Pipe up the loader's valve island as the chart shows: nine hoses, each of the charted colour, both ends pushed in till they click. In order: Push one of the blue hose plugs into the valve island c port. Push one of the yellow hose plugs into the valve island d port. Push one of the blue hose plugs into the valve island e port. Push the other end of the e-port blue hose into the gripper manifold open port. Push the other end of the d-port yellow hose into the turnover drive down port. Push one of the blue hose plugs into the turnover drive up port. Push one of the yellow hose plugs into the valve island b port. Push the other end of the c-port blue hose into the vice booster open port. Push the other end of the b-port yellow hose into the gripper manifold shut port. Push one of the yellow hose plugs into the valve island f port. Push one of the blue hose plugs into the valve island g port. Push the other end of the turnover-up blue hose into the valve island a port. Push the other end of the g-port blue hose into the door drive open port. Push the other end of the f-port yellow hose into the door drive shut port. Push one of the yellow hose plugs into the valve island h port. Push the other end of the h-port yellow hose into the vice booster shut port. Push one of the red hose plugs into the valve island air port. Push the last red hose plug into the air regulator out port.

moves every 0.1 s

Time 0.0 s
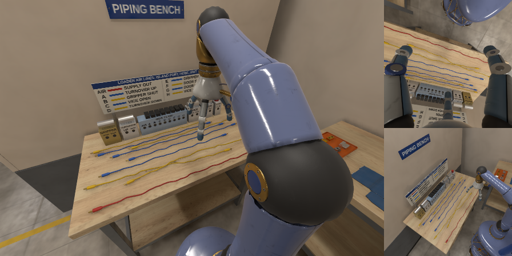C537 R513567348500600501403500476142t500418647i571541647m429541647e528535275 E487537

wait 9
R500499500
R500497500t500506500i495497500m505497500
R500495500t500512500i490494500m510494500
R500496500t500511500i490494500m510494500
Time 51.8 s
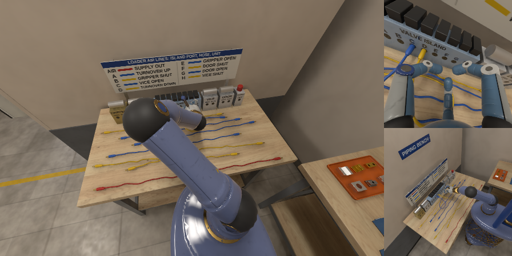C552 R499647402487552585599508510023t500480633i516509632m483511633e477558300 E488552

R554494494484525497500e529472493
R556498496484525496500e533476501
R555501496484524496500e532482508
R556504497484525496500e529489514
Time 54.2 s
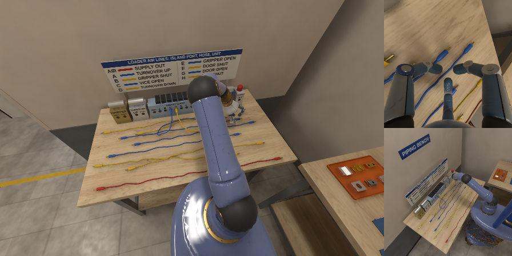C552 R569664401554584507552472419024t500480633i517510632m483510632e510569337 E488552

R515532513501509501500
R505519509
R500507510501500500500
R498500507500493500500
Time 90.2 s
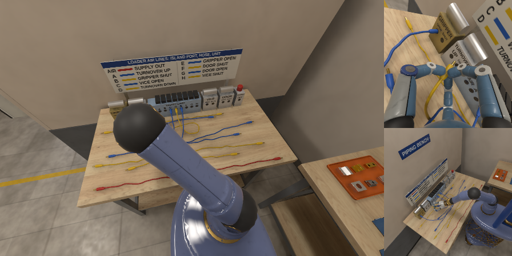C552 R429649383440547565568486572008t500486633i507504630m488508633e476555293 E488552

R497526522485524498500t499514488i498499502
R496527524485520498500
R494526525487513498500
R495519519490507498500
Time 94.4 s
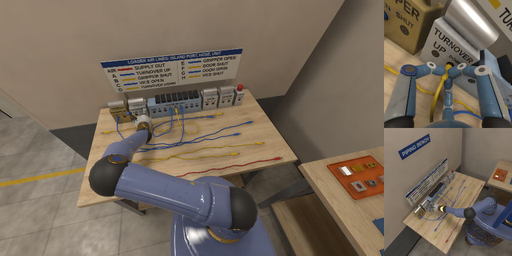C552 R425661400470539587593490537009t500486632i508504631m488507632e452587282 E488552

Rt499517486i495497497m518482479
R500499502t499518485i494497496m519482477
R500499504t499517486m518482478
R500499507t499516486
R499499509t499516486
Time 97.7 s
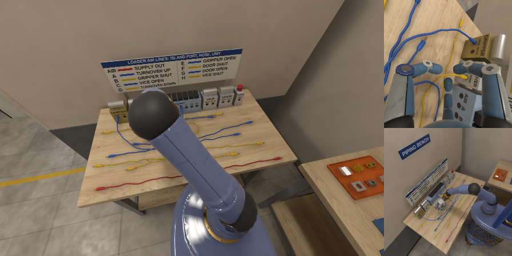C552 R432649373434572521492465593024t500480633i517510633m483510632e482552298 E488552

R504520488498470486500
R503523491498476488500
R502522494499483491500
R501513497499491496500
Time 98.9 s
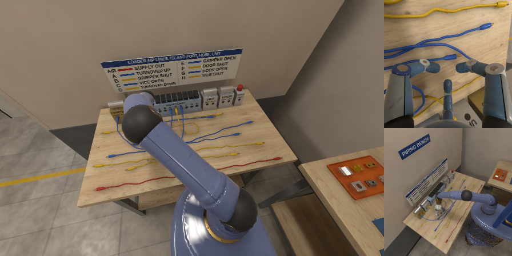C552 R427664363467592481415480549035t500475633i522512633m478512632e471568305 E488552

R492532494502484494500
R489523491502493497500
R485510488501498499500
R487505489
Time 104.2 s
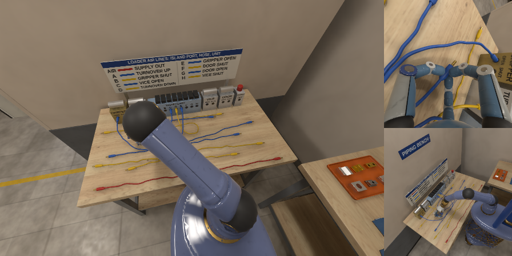C552 R420667367433573513480466592010t500485632i509505630m489508633e474563304 E488552

R501475496504503508500t500508495m509491492
R503455493507507515500e518471482
R503450493510512517500t500509494i496498498m510490490e516471473
R501457495513516515500m511489489e510477468
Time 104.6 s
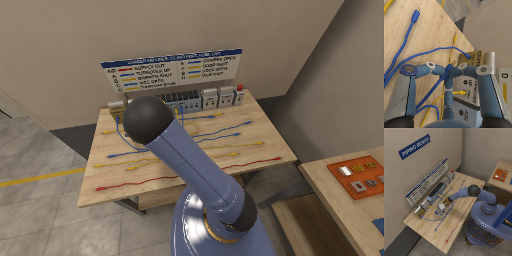C552 R421649365423556530501453588009t500485632i509505629m489508633e479554296 E488552

R501465498515520512500t500510493i495497498e502485464
R501474501515522509500m512488488e491495461
R500483504514524504500t500511492m512488487
R499490506513526499500t500512491i495497498m513487486
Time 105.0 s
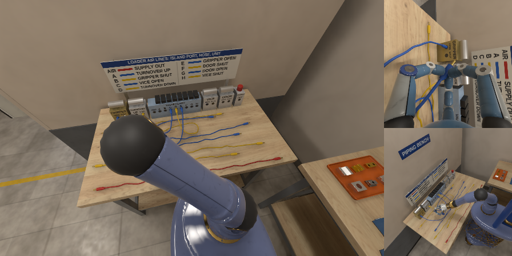C552 R421638367434538564533438571009t500485632i508504629m489508633e477550280 E488552

R498496508511527496500m513486486
R497501511509528493500t500513490i495497498m514486485e461541440
R496507514506528491500i494497498m514485484e455563436
R494510516503527490500t500514489m515485483
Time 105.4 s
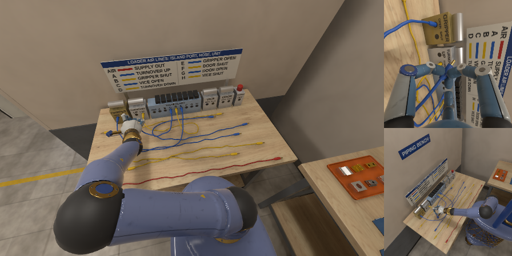C552 R422640374469536588548426547007t500485633i506503628m490507633e463566258 E488552

R491515518499524489500t500515488m515484482
R488519518496521489500e468621477
R488527522492520488500t500516486i497498500m516483480e479599515
R490535528489519487500t500514488i501501504m514484483
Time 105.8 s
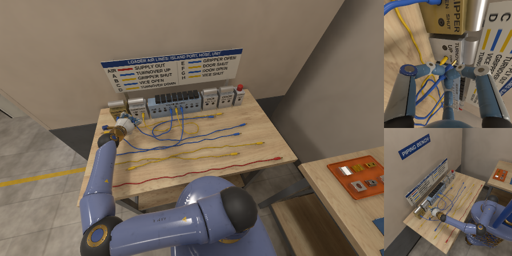C552 R418650383505547588548422539006t500485633i505503626m490507632e449610251 E488552

R494536530488514489500t500512490i504502507m512485485
R497531526489508493500t500514488i503502506m514484482
R498519515492503497500t500516486i502501505m515483480
R499507506t500515487
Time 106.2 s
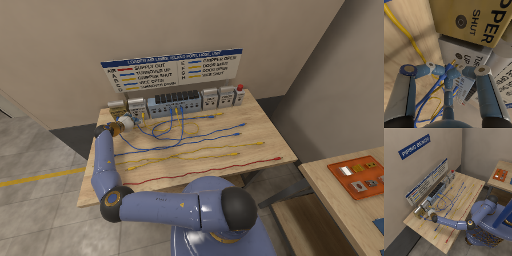C552 R417661391520556580545422544007t500485633i506503628m490507633e447619271 E488552

R499500501499500500500t500513489i503501505m512484484
Rt499511490i504502505m510486487
Rm511486486
Rt499513489i503502505
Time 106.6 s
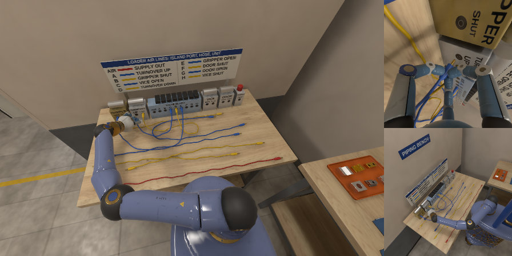C552 R417661392520557580545423544009t500485633i508504629m490507633e447618273 E488552

hold
Ri500500502m512485485
hold
hold
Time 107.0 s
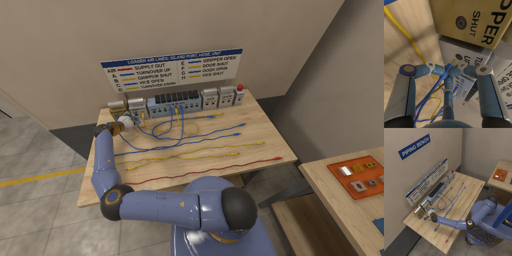C552 R417661392520557580545423544010t500485632i509505631m490507633e447618273 E488552

R499499502500503500500
R498499505500507500500
R497499506501509500500
R498499505501508500500t499514489
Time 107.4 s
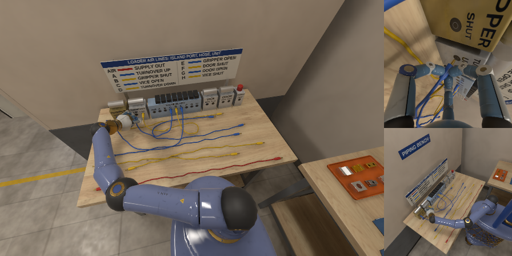C552 R416661394528556578549422539010t500485632i509505631m490507633e447620279 E488552

R499499503
R500500501500502500500
R500500500
hold
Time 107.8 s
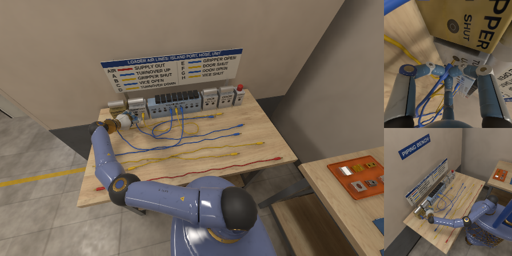C552 R416661394530556577551422537010t500485632i509505631m490507633e448621282 E488552

hold
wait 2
R501499502
R501499504
R500500505
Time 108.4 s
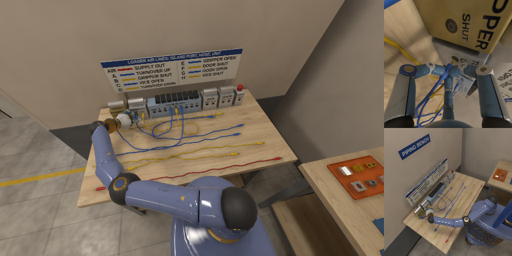C552 R416661395530556577551422537010t500485632i509505631m490507633e448621283 E488552

R499500506
hold
R500500502
Rt499514488i498499501m513484484
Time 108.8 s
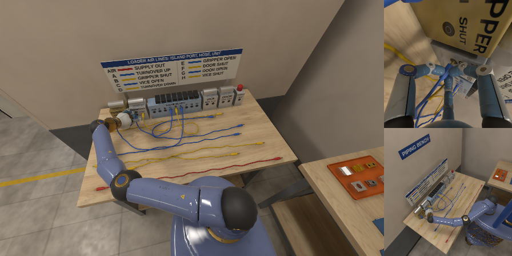C552 R416661397530556577551422537010t500485632i509505631m490507633e448621285 E488552

hold
R500500500501499501500t499516486i496497499m515483481
R500501500508495501500t499517486i494496498m517482479
R500501501515491501500t499515488i496498500m515483481
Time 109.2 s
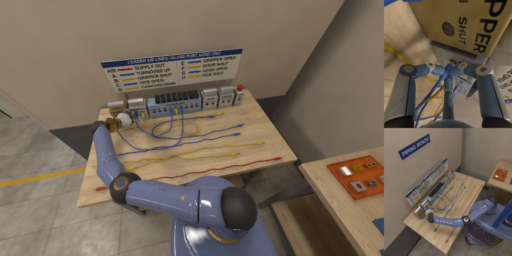C552 R416661397527553581550421535010t500485632i509505631m489507633e448623281 E488552

R500500500518489501500t499513489i498499501m512485485
R500500500518488501500t499514488i498498500m513484483
R500499500519489501500t499515487i497497498m515483482
R499499500517490501500t499518485i495496496m518482478
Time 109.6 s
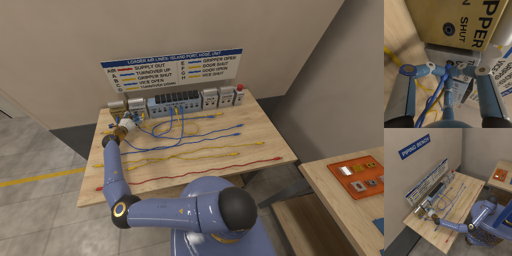C552 R415661397511530595547414521009t500485631i508504632m489507632e449636268 E488552

R499499502507496500500t499514489i499499499m514483482
R499499504498502500500t499514489i498499499
R499499507496503500500t499515488i496498497m516482480
R499499509t499517486i494497496m519481477
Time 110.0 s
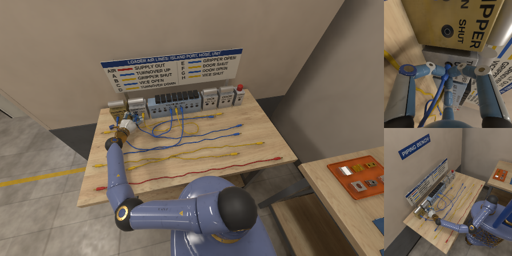C552 R415661398509527596547414519009t500485631i508504631m489507632e450638268 E488552

R498499510t499517487m518482478
R498499510t499517487i495497498
R498499510t500515491i486492485m521488482
hold
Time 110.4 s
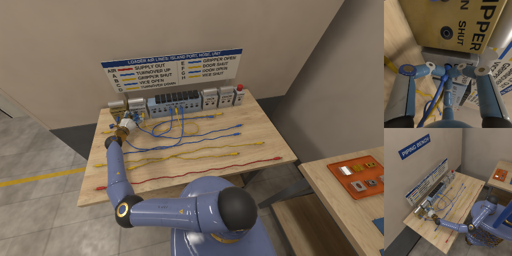C552 R414661400510527596547414520009t500485631i507504630m488507632e450638271 E488552

R500499502
R502499495t500516489i487493488
R502500495i488494490
R502500496
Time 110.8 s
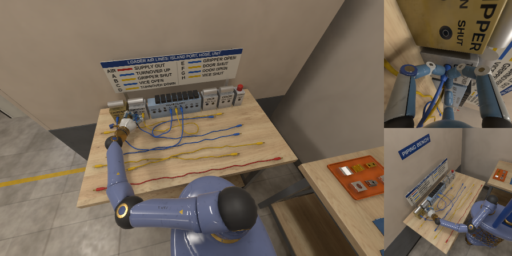C552 R414661399509527596547414520007t500485633i506503628m489508633e450638269 E488552

Rt500516487m520486480
hold
R500499499500500500500
Ri488494492m519486479
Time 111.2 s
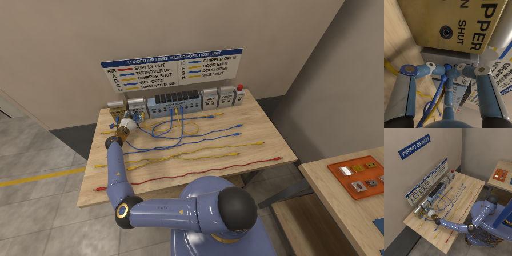C552 R414661399509527596547414519007t500485633i506503628m489508633e450638269 E488552

hold
hold
R500499500500500500500
hold
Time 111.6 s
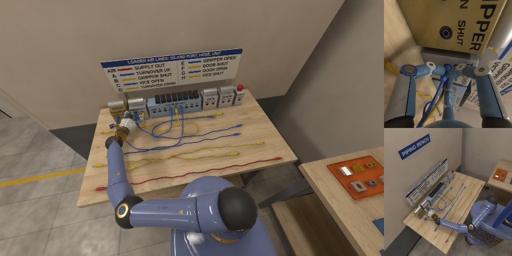C552 R414661399509527596547414519007t500485633i506503628m489508633e450638269 E488552

Rt500516486i489495493m520485478
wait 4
Ri490495494
hold
R501500499t500510492i494497497m512490488
R501500497t500501499i499500500m501499499
R502499496499501500500t500499500i501500500m499500500
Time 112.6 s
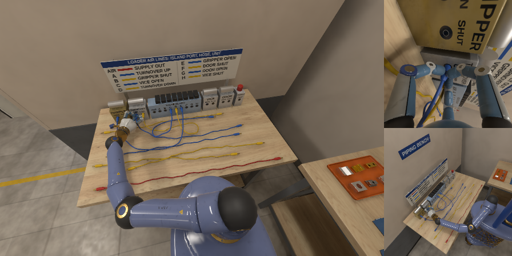C552 R414661399509526596547414519007t500485633i506503629m489508634e450638269 E488552

R501499496t500498500i501501500m499501500
Rt500498500i502501500m498501500
R501500499t500498499i503502500m498501499
Rt500495499i507504501m494502499
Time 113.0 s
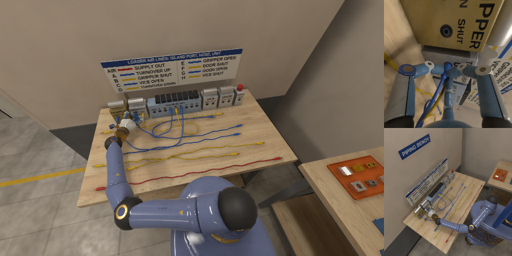C552 R415661398510527596547414520012t500482633i508504628m487509634e450637268 E488552

R500500500t500497500i508505503m495502499
Rt500499500m497501500
Ri504503503m499500500
R500499499i503502502
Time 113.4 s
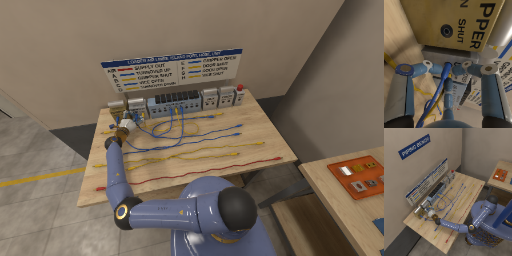C552 R415661398510527596547414520023t500479633i515508631m483511633e450637268 E488552

R501498495
R500494491
R497488488
R503481487500503501500
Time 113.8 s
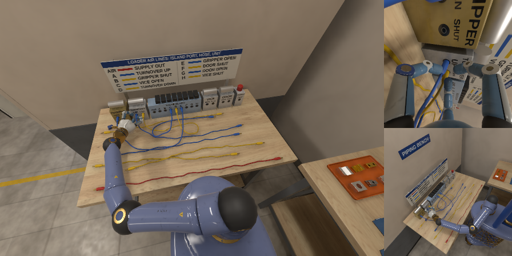C552 R414658395510527596547414520024t500480633i517510632m483510633e449636265 E488552

R518473489498508505500
R534472494497513508500
R547478499497516510500
R553485503497518511500
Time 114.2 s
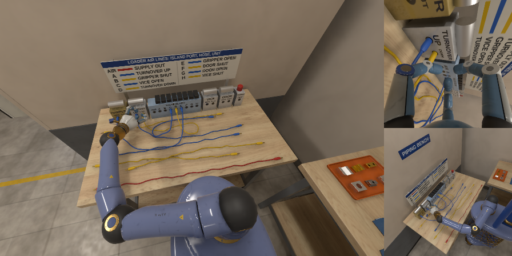C552 R428647392522532592559420514024t500480633i517510632m483510633e448626260 E488552

R556491505496519511500
R557494506496519511500e498486510
R557496507496518511500e498487515
R557498508496518510500
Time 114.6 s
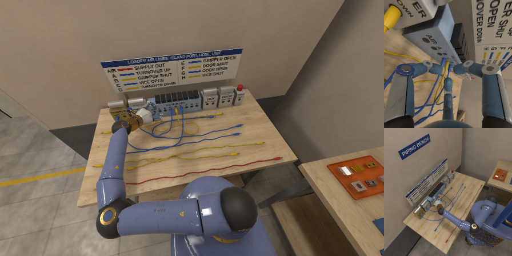C552 R450645394537542583572431503024t500480633i517510632m483510633e447619264 E488552

R557500509497517510500
R557501509497517510500
R557502508496517510500
R556503509496517511500
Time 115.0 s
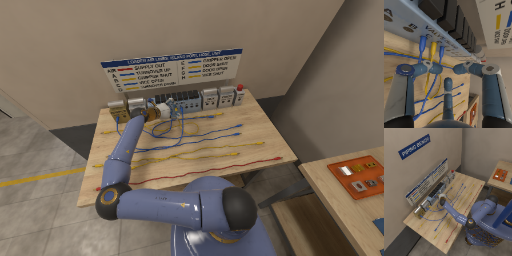C552 R478646398550554567581444484024t500480633i517510632m483510633e447611274 E488552

R556504509496517511500
R557505509496517510500e508485538
R556507509497516510500e511487541
R556508509497517511500e515485544
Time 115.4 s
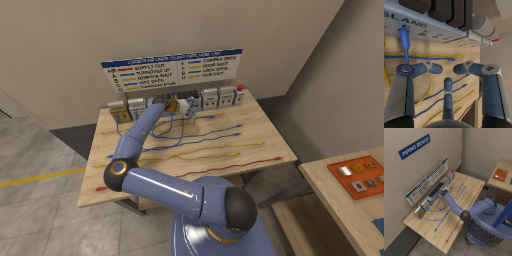C552 R504649402556566550583456466024t500480633i517510632m483510633e450603291 E488552

R555509509496517511500e519486546
R556511510496517511500e524488549
R555514510496518512500e528491549
R548517508497517511500
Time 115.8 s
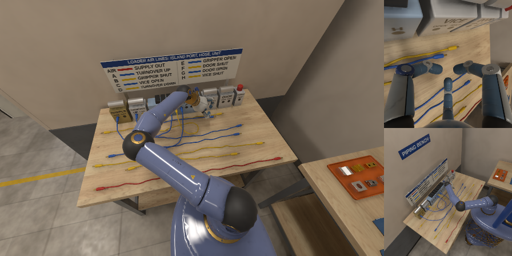C552 R525653405555576534579466449024t500480633i517510632m483510633e460598312 E488552

R537519506497514509500
R524517504498510506500
R511508502499505503500
hold
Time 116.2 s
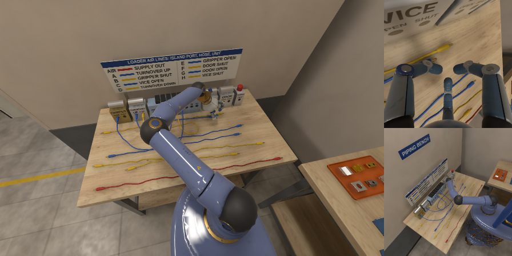C552 R539661407551584520571472436024t500480633i517510632m483510633e469599323 E488552

hold
R500500500
R501500500502505503500
R504500498504517509500
